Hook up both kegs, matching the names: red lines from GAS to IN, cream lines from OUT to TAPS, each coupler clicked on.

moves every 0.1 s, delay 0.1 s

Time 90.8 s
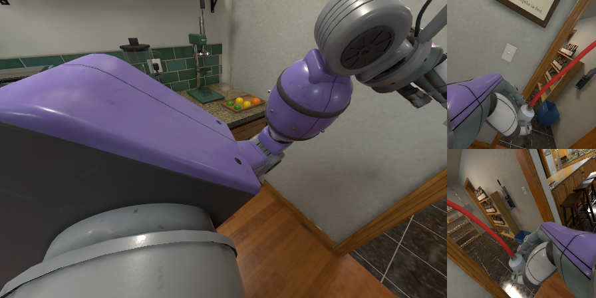C540 R614523212536550579591500458021t515527624i524562625m506564625r490543556e575565148 L590523298572550451443501418021t515472624i524436625m506437625r490457556e529570325 E575540

B516501487
Lt500486496 B520500483
B524500480
B529500476
B533500472
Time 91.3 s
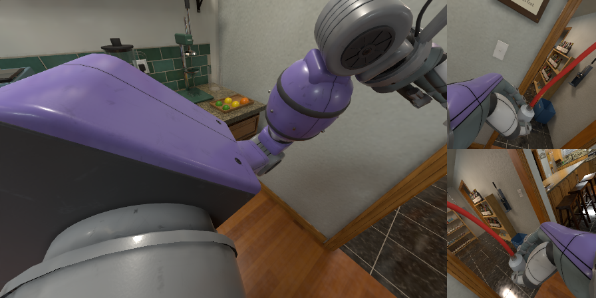C540 R614523212536550579591500458021t515527624i524562625m506564625r490543556e575565148 L590523298572550451443501418021t515472624i524436625m506437625r490457556e529570325 E575540

B536500469
B540500466
B544500463
B547500460
B551499457
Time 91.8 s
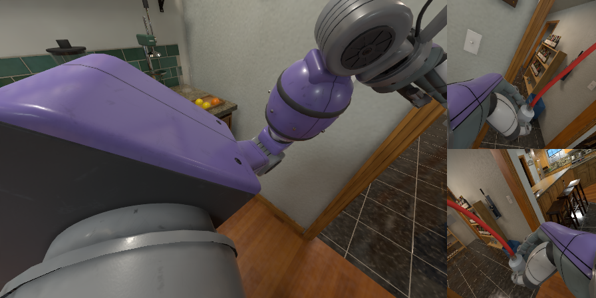C540 R614523212536550579591500458021t515527624i524562625m506564625r490543556e575565148 L590523298572550451443501418021t515472624i524436625m506437625r490457556e529570325 E575540

B555499453
B559499450
Rt503513497 B561499448
B563498447
B565498444
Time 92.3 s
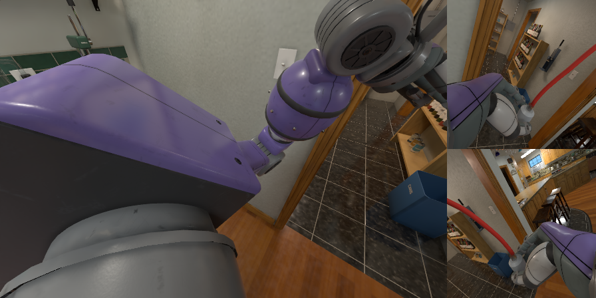C540 R614523212536550579591500458021t515527624i524562625m506564625r490543556e574565148 L590523298572550451443501418021t515472624i524436625m506437625r490457556e529570325 E575540

B568498442
B569498441
B572498439
B574498437
B576498436
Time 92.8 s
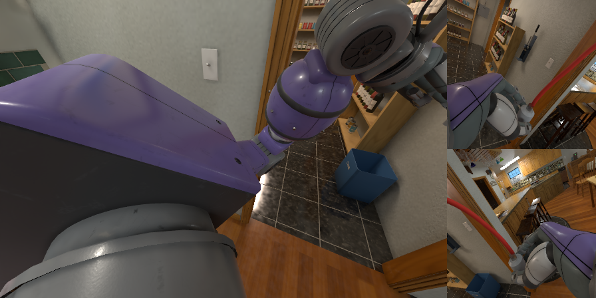C540 R614523212536550579591500458021t516527624i524562625m506564625r490543556e575565148 L590523298572550451443501418021t515472624i524436625m506437625r490457556e529570325 E575540

B575498436
B576498436
B576497435
B578497434
B577497434
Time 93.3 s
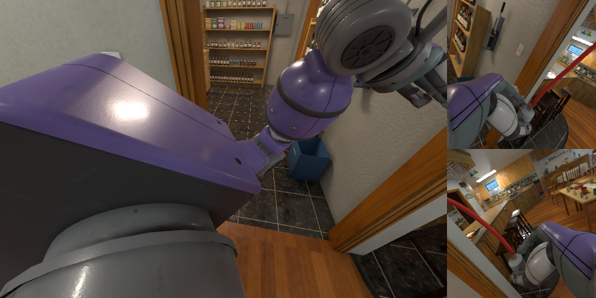C540 R614523212536550579591500458021t516527624i524562625m506564625r490543556e575565148 L590523298572550451443501418021t515472624i524436625m506437625r490457556e529570325 E575540

B577498434
B575498436
B575498437
B575497437
B573498438
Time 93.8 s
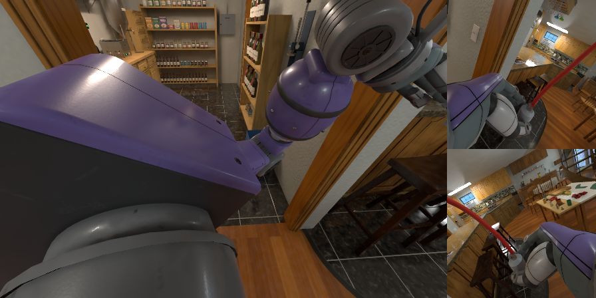C540 R614523212536550579591500458021t516527624i524562625m506564625r490543556e575565148 L590523298572550451443501418021t515472624i524436625m506437625r490457556e529570325 E575540

B571498439
B568498442
B567498443
B565499445
B562499447
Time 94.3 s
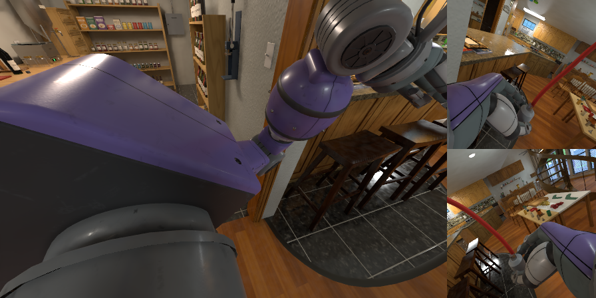C540 R614523212536550579591500458021t516527624i524562625m506564625r490543556e575565148 L590523298572550451443501418021t515472624i524436625m506437625r490457556e529570325 E575540

B559499450
B557499452
B554499454
Rt501513497m499496499 B550499457
B546499461
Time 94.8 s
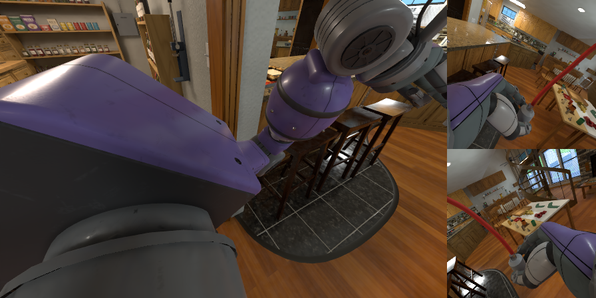C540 R614523212536550579591500458021t516527624i524562625m506564625r490543556e574565148 L590523298572550451443501418021t515472624i524436625m506437625r490457556e529570325 E575540

B542500464
B539500467
B535500470
B531500474
B527500477
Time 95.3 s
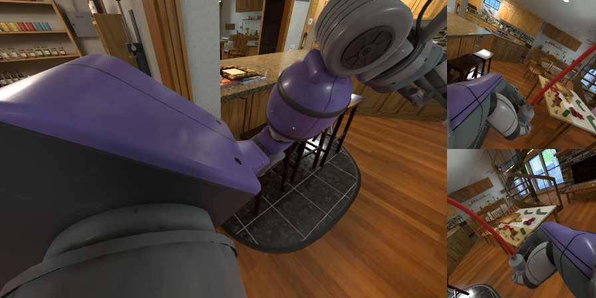C540 R614523212536550579591500458021t515528624i524562625m505564625r490543556e574565148 L590523298572550451443501417021t515472624i524436625m506437625r490457556e528570325 E574540

B522500482
B517501485
B513501489
B509500492
hold
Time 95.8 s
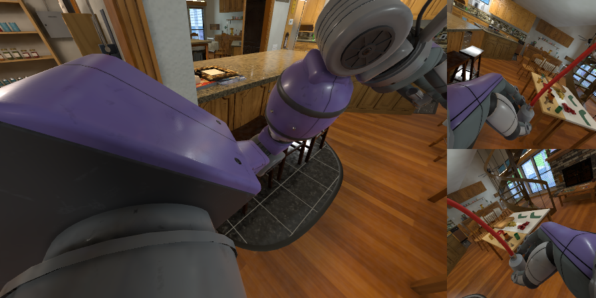C540 R614523212536550579591500458021t515528624i524562625m505564625r490543556e574565148 L590523298572550451443501418021t515472624i524436625m506437625r490457556e529570325 E574540

hold
hold
hold
hold
hold
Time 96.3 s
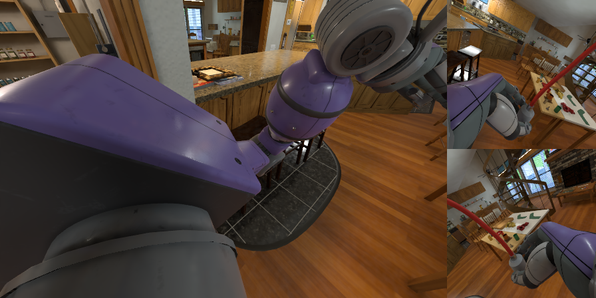C540 R614523212536550579591500458021t515528624i524562625m505564625r490543556e575565148 L590523298572550451443501418021t515472624i524436625m506437625r490457556e529570325 E575540

hold
hold
hold
E497501
E481502
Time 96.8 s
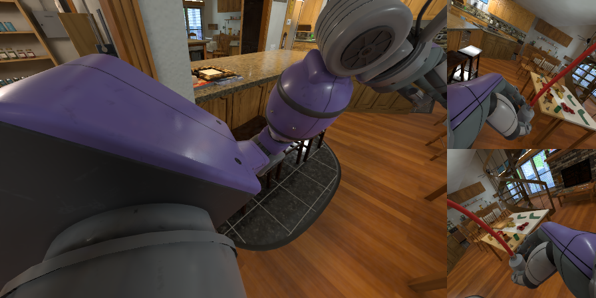C540 R614523212536550579591500458021t515528624i524562625m505564625r490543556e574565148 L590523298572550451443501418021t515472624i524436625m506437625r490457556e529570325 E574540

E454504
E420506
E390508
E366510
E350512
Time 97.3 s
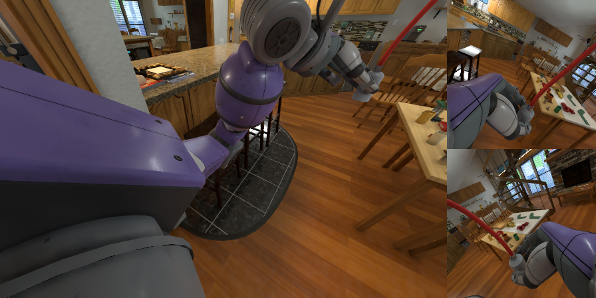C542 R613523250508550586600500491021t515528624i524562625m505564625r490543556e597565177 L561522324584550478474501403021t515472624i524436625m506437625r490457556e494569328 E555542

E345512
E353511
E370510
E397508
E431505
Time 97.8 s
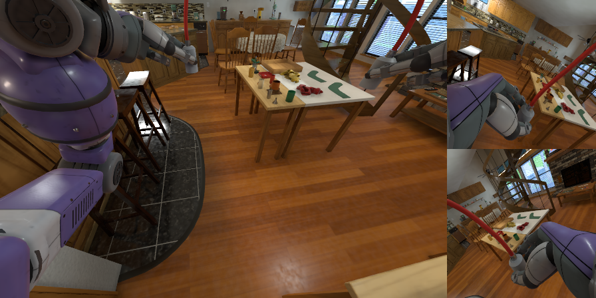C545 R565521322445550567577500563021t515528624i524562625m505564625r490543556e605563258 L477521338575550543549501413021t515472624i524436625m506437625r490457556e426568294 E510545

hold
hold
hold
hold
hold
hold
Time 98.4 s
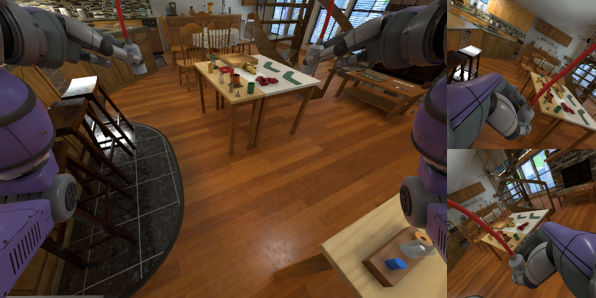C546 R547521331434550556565500576021t515528624i524562625m505564625r490543556e598563276 L458521332566550556564501423021t515472624i524436625m506437625r490457556e415568280 E500546

hold
B502500498
B508502494
B517503487
B526505479
B535506472
B543508466
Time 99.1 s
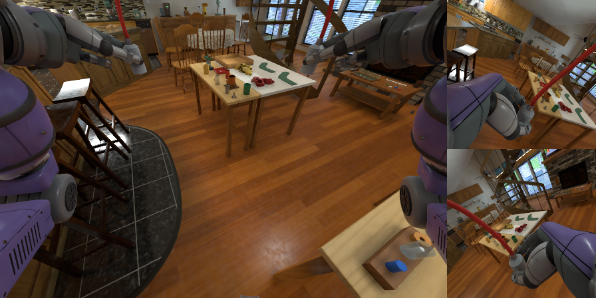C546 R547521331434550556565500576021t515528624i524562625m505564625r490543556e598563277 L458521332566550556564501423021t515472624i524436625m506436625r490457556e415568280 E500546

Lt499486497 B551509461
B557509456
B561510452
B566510448
Lt502485496 B568510447
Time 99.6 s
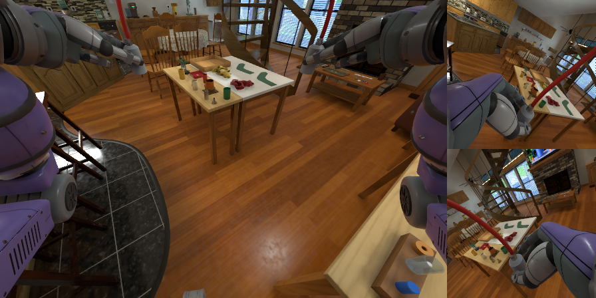C546 R547521331434550556565500576021t515528624i524562625m505564625r490543556e598563276 L458521332566550556564501423021t513472624i523437625m506436625r490457556e415568280 E500546

B569511446
B569511446
B568510447
B567510447
B564510449
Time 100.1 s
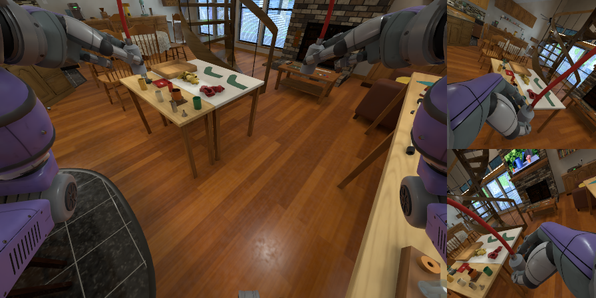C546 R547521331434550556565500576021t515528624i524562625m505564625r490543556e599563276 L458521332566550556564501423021t514472625i523437625m506437625r490457556e416568280 E500546

B560510453
B553509459
B547508463
B538506470
B530505476
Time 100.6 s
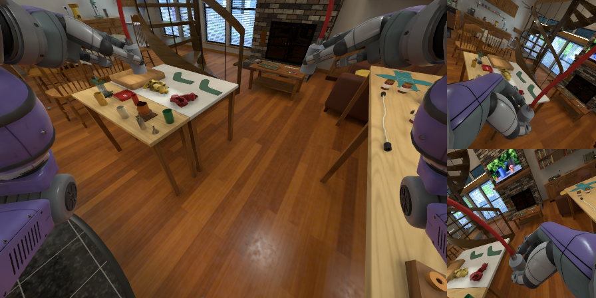C546 R547521331434550556565500576021t515528624i524562625m505564625r490543556e598563275 L458521332566550556564500423021t514472625i523437625m506437625r490457556e416567279 E500546

B522504482
B514503489
B506502495
B504501497
B508501494
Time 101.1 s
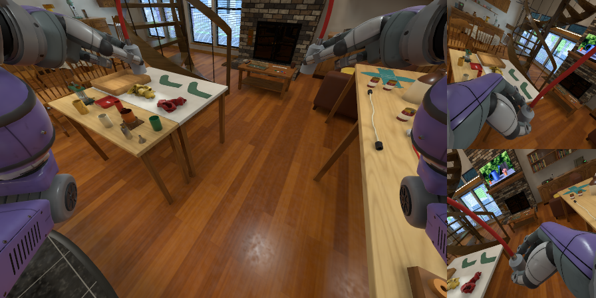C546 R547521331434550556565500576021t515528624i524562625m505564625r490543556e598563275 L458521332566550556564500423021t514472625i523437625m506437625r490457556e415567279 E500546

B515501489
B522502483
B528503479
B533504474
Lt503485496m500507497 B538504471
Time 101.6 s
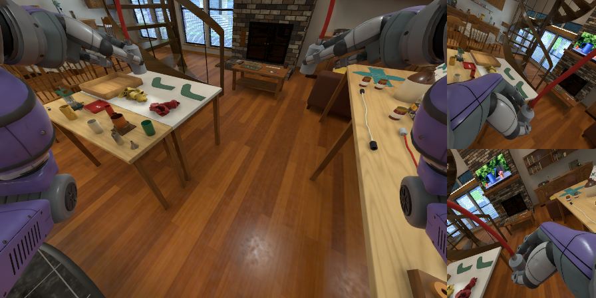C546 R547521331434550556565500576021t515528624i524562625m505564625r490543556e598563276 L458521332566550556564501423021t514472625i523437625m506437625r490457556e415568280 E500546

B543504467
B549504463
B552504460
B557505456
B561505453
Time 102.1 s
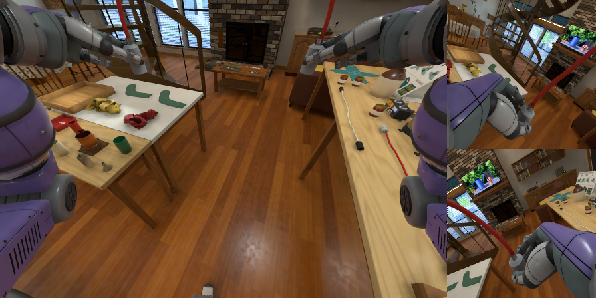C546 R547521331434550556565500576021t515528624i524562625m505564625r490543556e598563276 L458521332566550556564501423021t515472625i523437625m506437625r490457556e415568280 E500546

B563505451
Rt501512497i498492498m501495498 B567505447
B568505447
B571505446
B573505444
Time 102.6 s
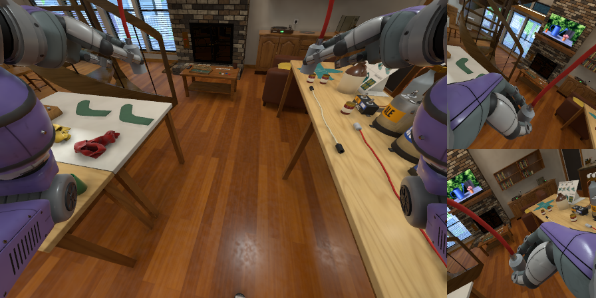C546 R547521331434550556565500576021t514528624i524563626m506564625r490543556e598563276 L458521332566550556564501423021t515472625i523437625m506437625r490457556e415568280 E500546

B575505442
B575505442
B576505441
B574505443
B573505444
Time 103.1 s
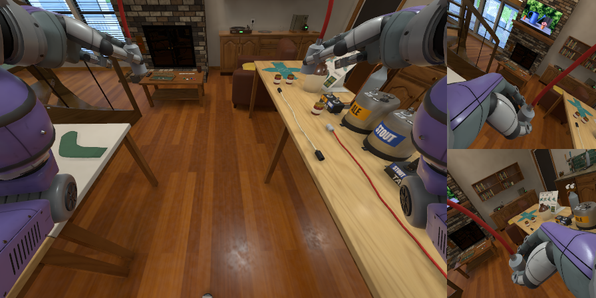C546 R547521331434550556565500576021t514528624i523562626m507564625r490543556e598563276 L458521332566550556564501423021t515472625i523437625m506437625r490457556e416568280 E500546

Lt500485496m500506498 B572506444
B572506444
B570505446
B567505448
B564505451
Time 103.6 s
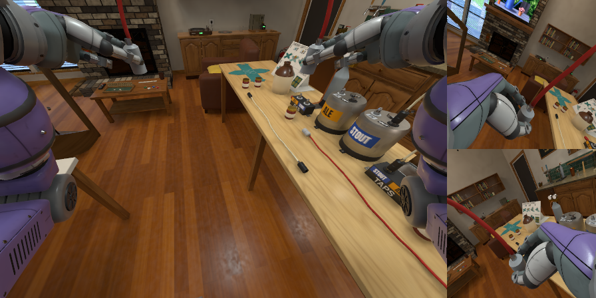C546 R547521331434550556565500576021t514528624i523562626m507564625r490543556e599563276 L458521332566550556564501423021t514472624i523437625m506436625r490457556e416568280 E500546

B559505455
Rt503512497 B557504456
B551504460
B548504463
B542504468
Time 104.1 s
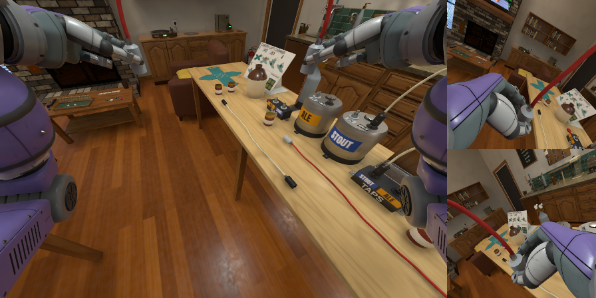C546 R547521331434550556565500576021t515527624i523563626m507564625r490543556e598563276 L458521332566550556564501423021t514472624i523437625m506436625r490457556e415567280 E500546

B537504472
B533504474
Lt502485496i500506498 B527503479
B521502484
B515501489
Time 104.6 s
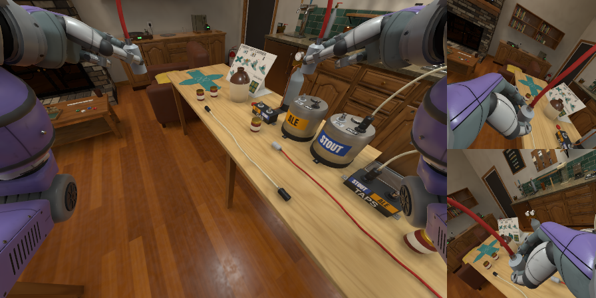C546 R547521331434550556565500576021t515527624i523563626m507564625r490543556e598563276 L458521332566550556564500423021t514472624i524437625m506436625r490457556e415567279 E500546

B509501492
hold
B502503495
B504506490
B508511481
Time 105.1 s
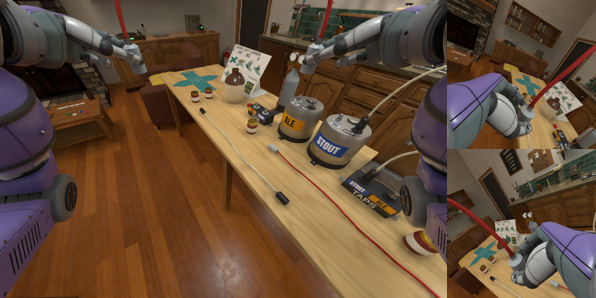C546 R547521331434550556565500576021t515527624i523563626m507564625r490543556e598563276 L458521332566550556564501423021t515472625i524437625m506436625r490457556e415568280 E500546

B512515474
B515518467
Rt501513497 B518522461
B521525455
B524528449
